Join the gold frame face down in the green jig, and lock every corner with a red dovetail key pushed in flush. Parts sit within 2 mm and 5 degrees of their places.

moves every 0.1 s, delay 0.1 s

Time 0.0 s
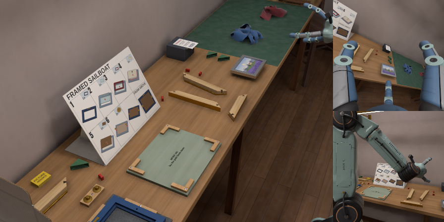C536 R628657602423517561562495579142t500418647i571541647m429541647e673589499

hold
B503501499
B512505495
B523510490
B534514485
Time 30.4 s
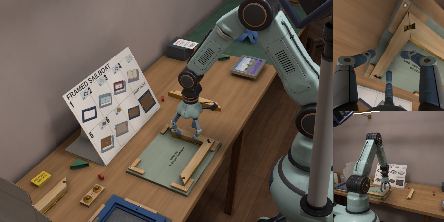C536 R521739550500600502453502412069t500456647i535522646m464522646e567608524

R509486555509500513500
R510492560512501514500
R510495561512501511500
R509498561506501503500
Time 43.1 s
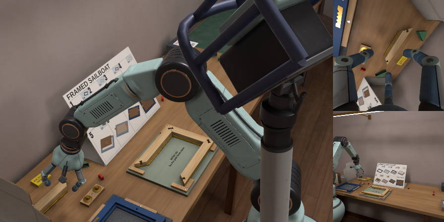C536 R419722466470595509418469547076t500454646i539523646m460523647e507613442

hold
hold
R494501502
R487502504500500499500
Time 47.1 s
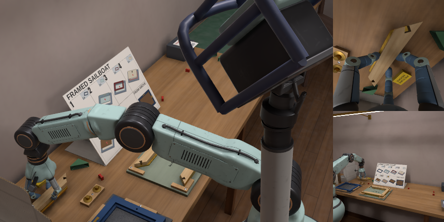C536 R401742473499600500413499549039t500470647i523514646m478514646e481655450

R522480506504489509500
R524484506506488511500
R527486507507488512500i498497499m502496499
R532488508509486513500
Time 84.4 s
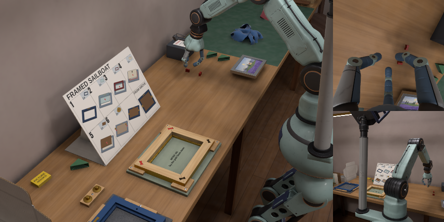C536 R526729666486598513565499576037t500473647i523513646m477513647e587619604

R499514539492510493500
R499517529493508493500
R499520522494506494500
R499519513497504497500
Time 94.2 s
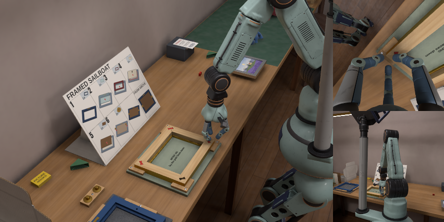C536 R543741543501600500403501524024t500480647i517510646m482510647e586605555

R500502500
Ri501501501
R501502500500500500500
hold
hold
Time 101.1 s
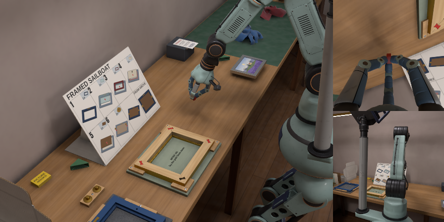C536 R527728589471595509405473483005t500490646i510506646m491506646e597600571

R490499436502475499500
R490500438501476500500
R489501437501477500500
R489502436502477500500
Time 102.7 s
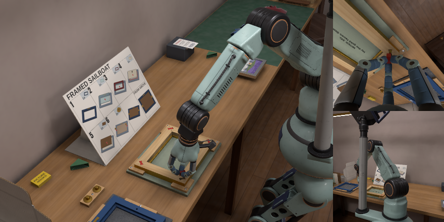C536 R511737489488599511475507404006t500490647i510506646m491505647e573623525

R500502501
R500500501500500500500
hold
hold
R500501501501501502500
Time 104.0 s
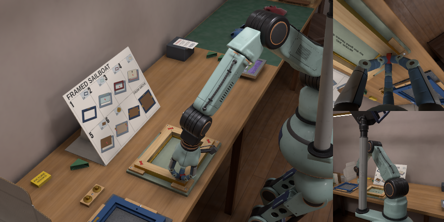C536 R511740490485598512472507404006t500490647i510506646m491505647e573624524

R499502501495500493500
R497503503494500492500
R497503502494500492500
hold
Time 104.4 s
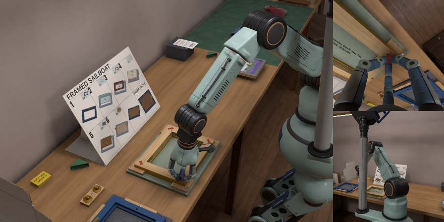C536 R511741490493600506473504404005t500490646i510506646m490505647e571625526

hold
R500499500
hold
Rt500503499i498497499m502499499
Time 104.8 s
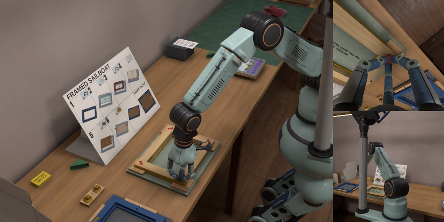C536 R511741490497600503473502404006t500490647i510506646m491505647e570626527

Rt500501500i499499500m501500500
Rt500499500i501501500m499501500
Rt500497500i503502500m497501500
Rt500495500i504502500m495502500
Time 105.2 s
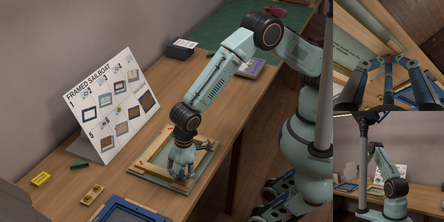C536 R511741490497600503473502404007t500489647i511506647m490506647e570626527

Rt500491500i508504500m492504500
Ri505502500m494504500
Ri503501500
hold
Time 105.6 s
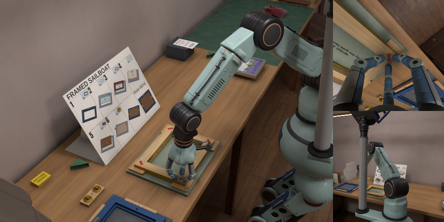C536 R511741490497600503473502404022t500481647i517510647m484509647e570626527

hold
hold
R500495500
R500490499499500499500
R500490496
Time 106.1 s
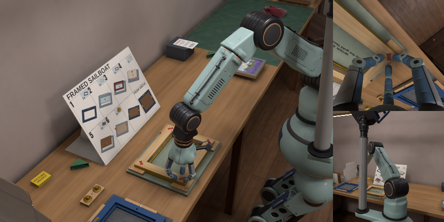C536 R511740490497600503473502404024t500480647i518510647m483510647e570625527

R500493492499500498500
R500497489499500498500
R500502490499500499500
R501507494499500499500
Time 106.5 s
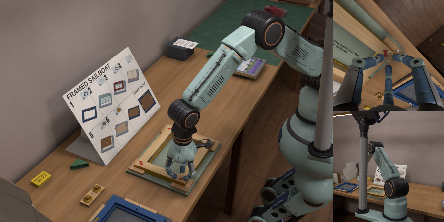C536 R511737487499600501473501404024t500480647i518510647m483510647e570625526

R500509498
R499509500
R500508501
R500505501
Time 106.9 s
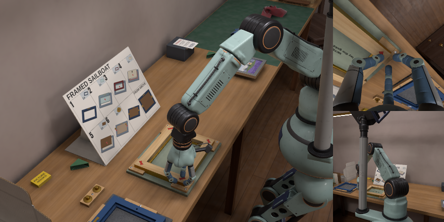C536 R511741485500600500473500404024t500480647i518510647m483510647e569628525

R500502500
hold
hold
R500493500t500487500i510506500m490505500
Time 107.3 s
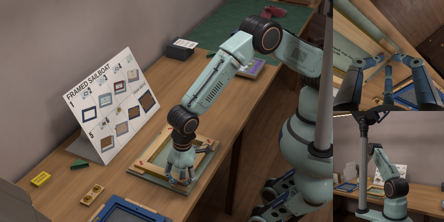C536 R511742486500600500473500404024t500480647i518510647m483510647e569628525

R500483500499501501500t500474500i520512500m480511500
R499467499496504506500t500472500i523514500m477513500
R497452498493508511500t500483499
R492445495489512516500
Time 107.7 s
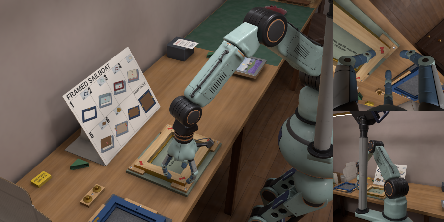C536 R510731485494600497469495405070t500455647i536521647m464521647e572623527

R485443491486515519500t500499500
R475448486485516516500
R466453481486516513500
R460468478486514512500
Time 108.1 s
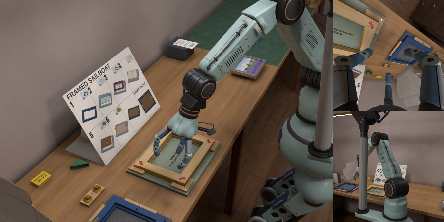C536 R501708480467593482453467418080t500451647i542524647m459524647e584609535

R460483477486510512500
R469495482490507509500
R481503490
R491505495499501501500
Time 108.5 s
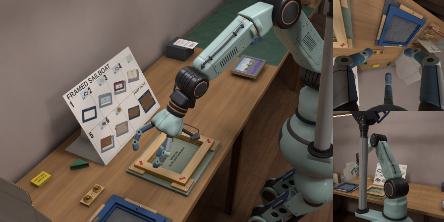C536 R486701471452584473448449431080t500452647i542524647m458524647e582612533

hold
hold
hold
hold
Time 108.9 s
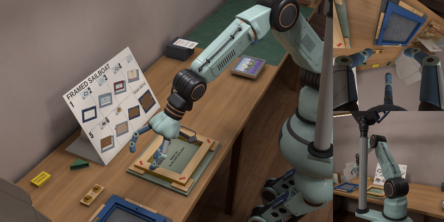C536 R485702471452583473448448432080t500452647i542524647m458524647e580613532

R500500500
hold
hold
hold
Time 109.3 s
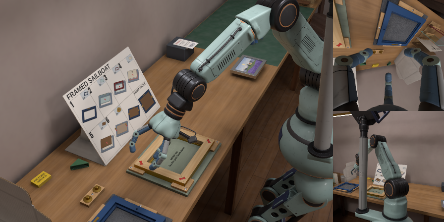C536 R485702471452583473448448432080t500452647i542524647m458524647e580613532

hold
hold
hold
hold
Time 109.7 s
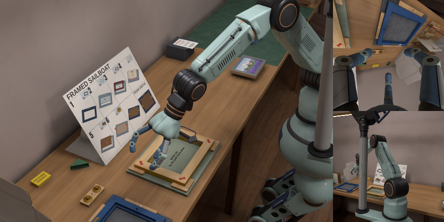C536 R485702471452583473448448432080t500452647i542524647m458524647e580613532

done
